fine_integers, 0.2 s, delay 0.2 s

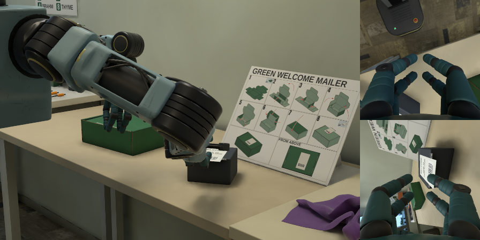R 516 -139 125, 79 53 -31, -26 -17 -95, 24, tips 19 -20 131, 19 20 131, -19 20 131, -19 -19 131. L 404 85 155, -19 6 -98, 33 94 -1, 8, tips 19 12 131, 19 -12 131, -19 -12 131, -19 12 131. Base. Camera -429 -1151 524, 64 74 -23, 76 -65 -1
51564,-13937,12504,-17079,9196,-6671,2373,1859,-1983,13102,1857,2010,13072,-1857,1971,13087,-1857,-1950,13085,40442,8536,15468,-4897,-28985,-374,826,1886,1244,13109,1857,-1202,13113,-1857,-1249,13085,-1857,1213,13054,0,0,0

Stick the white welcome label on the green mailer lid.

53122,-12840,8289,-17067,9198,-6664,2392,1859,-1994,13105,1857,2029,13079,-1857,1996,13095,-1857,-1975,13092,40450,8552,15462,-4898,-28989,-360,862,1885,1264,13116,1857,-1223,13129,-1857,-1248,13087,-1857,1248,13067,-11,-17,0
